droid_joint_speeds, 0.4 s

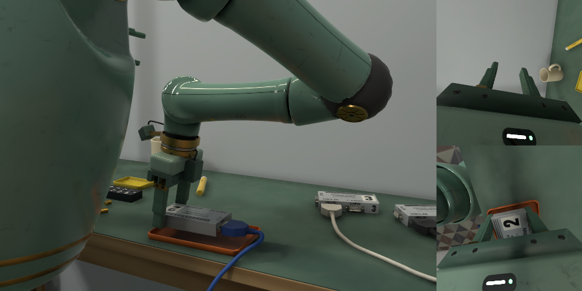R joints 59 42 -87 124 80 -91 25, 333 -115 33, 1 17 -99, 100 -10 -1, 64. L joints 39 22 -46 139 22 -85 143, 489 34 334, 88 -44 -18, -8 23 -97, 47. Torso joints 297. Camera -357 -458 311, 92 33 -19, 34 -94 0

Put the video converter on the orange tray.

[-0.02, -0.03, -0.01, -0.07, -0.04, 0.03, -0.05, 0.51, 0.00, 0.00, 0.00, 0.00, 0.00, 0.00, 0.00, 0.57, 0.000]
